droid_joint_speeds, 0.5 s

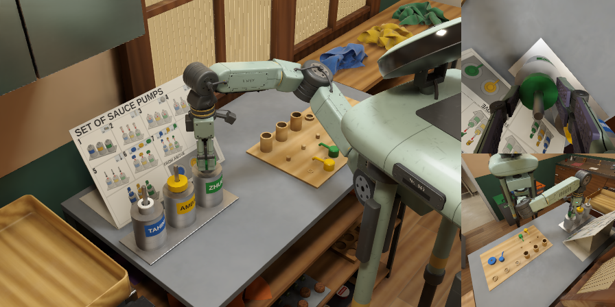R joints 11 108 -71 98 -68 106 -150, 575 313 154, 0 0 -100, -90 44 0, 53. Torso joints 609. Base. Camera -475 836 1042, 69 -40 -60, -51 -86 -3

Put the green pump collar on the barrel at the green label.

[0.07, 0.21, -0.17, 0.00, 0.17, -0.20, 2.13, 0.59, 0.001, 0.000, 0.000, 0.000]
